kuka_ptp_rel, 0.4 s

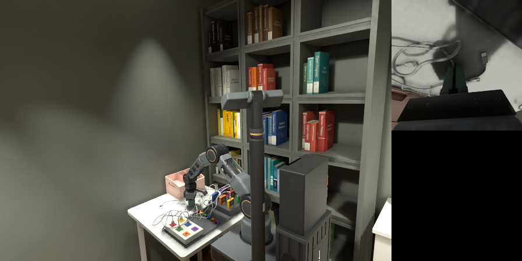R joints 3 44 91 0 45 140, 565 -23 16, 0 0 -100, -61 79 0, 3. Torso joints 400. Base. Camera -495 832 762, 74 -65 -18, -67 -74 -6

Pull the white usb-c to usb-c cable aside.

PTP_REL {A1 -0.43, A2 -1.84, A3 -1.00, A4 -0.02, A5 2.81, A6 0.44}
GRIP(0.2)
